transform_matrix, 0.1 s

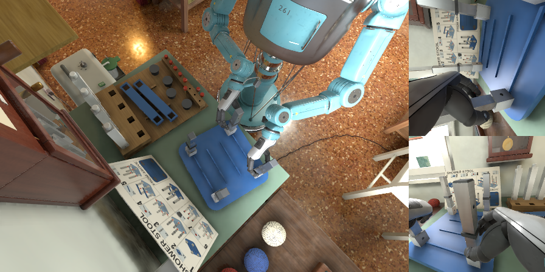R 522 -17 868, 40 59 -70, 84 -55 1, 40, tips 15 19 124, 21 74 126, 4 74 125. L 633 163 865, 37 59 -72, -86 51 -1, 40, tips 15 -19 124, 21 -75 126, 5 -75 125. Base. Camera 910 -4 1732, -31 -9 -95, -48 88 7
right matrix: 0.380 0.836 0.397 0.522 0.588 -0.549 0.593 -0.017 0.714 0.008 -0.700 0.868; gripper: 0.040; thumb: 0.015 0.019 0.124; index: 0.021 0.074 0.126; middle: 0.004 0.074 0.125
left matrix: -0.359 -0.858 0.367 0.633 -0.619 0.513 0.595 0.163 -0.699 -0.014 -0.715 0.865; gripper: 0.040; thumb: 0.015 -0.019 0.124; index: 0.021 -0.075 0.126; middle: 0.005 -0.075 0.125
base: 0.000 0.000 0.000

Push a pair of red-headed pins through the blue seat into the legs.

right matrix: 0.380 0.836 0.397 0.518 0.589 -0.549 0.593 -0.022 0.714 0.008 -0.701 0.875; gripper: 0.041; thumb: 0.015 0.018 0.124
left matrix: -0.359 -0.858 0.367 0.629 -0.619 0.513 0.595 0.158 -0.699 -0.014 -0.715 0.872; index: 0.021 -0.075 0.125
